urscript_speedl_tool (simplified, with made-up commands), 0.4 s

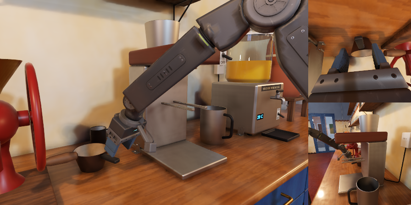R -108 226 562, -41 87 28, -57 0 -82, 56. Camera 333, 0 16 99, 100 1 0

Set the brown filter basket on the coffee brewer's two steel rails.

speedl(in_tool([0.012, 0.000, 0.115, 0.00, 0.00, 0.00]), a=5)
rq_move(141)
